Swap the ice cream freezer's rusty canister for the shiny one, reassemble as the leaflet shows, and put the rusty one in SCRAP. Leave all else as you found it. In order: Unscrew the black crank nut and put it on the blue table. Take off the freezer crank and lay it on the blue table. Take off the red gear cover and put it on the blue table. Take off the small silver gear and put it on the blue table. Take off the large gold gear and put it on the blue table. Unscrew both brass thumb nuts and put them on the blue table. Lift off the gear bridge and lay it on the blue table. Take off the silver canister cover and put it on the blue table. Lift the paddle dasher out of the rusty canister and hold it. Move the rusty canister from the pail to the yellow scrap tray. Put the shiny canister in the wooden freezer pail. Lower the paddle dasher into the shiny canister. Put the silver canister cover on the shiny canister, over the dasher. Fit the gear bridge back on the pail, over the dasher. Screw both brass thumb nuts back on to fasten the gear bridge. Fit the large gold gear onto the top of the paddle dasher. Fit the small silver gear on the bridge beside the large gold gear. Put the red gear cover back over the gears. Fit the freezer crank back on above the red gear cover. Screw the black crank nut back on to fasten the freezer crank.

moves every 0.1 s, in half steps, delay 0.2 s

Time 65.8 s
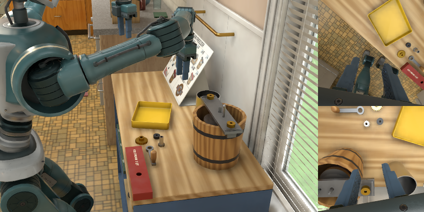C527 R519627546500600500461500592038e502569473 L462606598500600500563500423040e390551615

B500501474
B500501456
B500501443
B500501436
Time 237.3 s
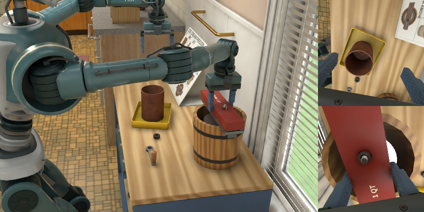C527 R551647521500600499402500480062e508584461 L494628616499600500600501509110e420573613

R502500499
hold
R502500499
hold
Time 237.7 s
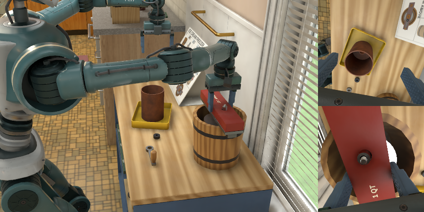C527 R551648521500600500402500480062e508584460 L494628616499600500600501509110e420573613

R500500500
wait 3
R500502500
hold
hold
R500504500497500499516
hold
hold
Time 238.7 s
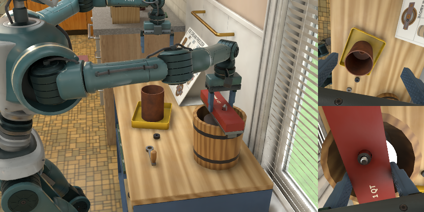C527 R551648521500600500402500480063e508584460 L494628616499600500600501509110e420573613

R500498500
R497482499
R491452501
R466444502500500500491
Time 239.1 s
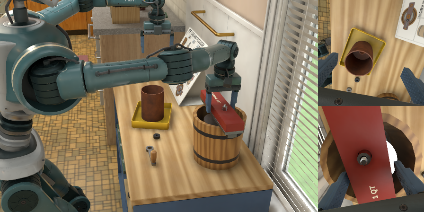C527 R551648521500600499402500480078e508584461 L494628616499600500600501509110e420573613

R427460502e499462459
R398486500500502500486e499468452
R391504500e499478459
R392520501501502502494e500490472
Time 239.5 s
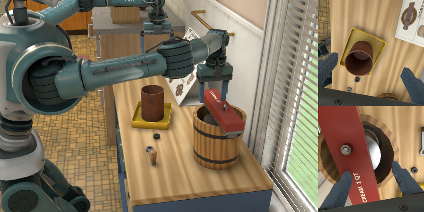C527 R541639521501600499402500480064e508578456 L494628616499600499600501509110e420573613

R394536502
R401552501499500503493
R409568500
R421580500499500503494
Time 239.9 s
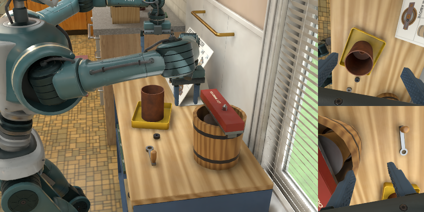C527 R519644522501600500402501481052e507575449 L494628616499600499600501509110e420573613

R431588501
R437592500501502502493
R440594501e502538527
R447588501500500500496
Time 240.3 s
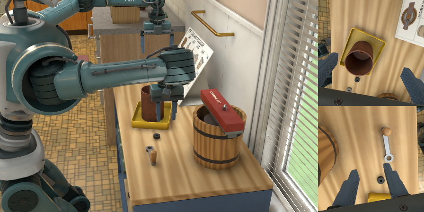C527 R503661522500600499402500481039e508581451 L494628616499600500600501509110e420573613

R453576500
R468552500
R484524500
hold
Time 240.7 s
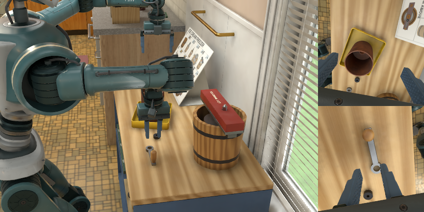C527 R492679522500600499402500482032e509589457 L494628616499600500600501509110e420573613

hold
hold
R500522500
R500546500
R500564500
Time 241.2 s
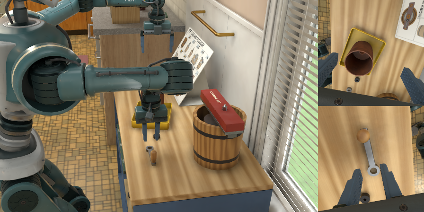C527 R491680523500600499402500482032e508591458 L494628616499600500600501509110e420573613

R501564502
R502554499
R500538500
R500518500
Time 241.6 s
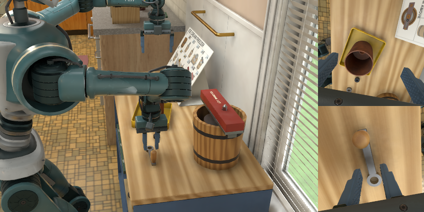C527 R491692523500600499402500482032e508598461 L494628616499600500600501509110e420573613

R500506500
hold
R500500500500500500468
hold
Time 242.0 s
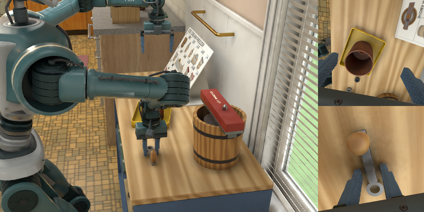C527 R491697523500600499402500481032e507602462 L494628616499600500600501509110e420573613

hold
hold
hold
hold
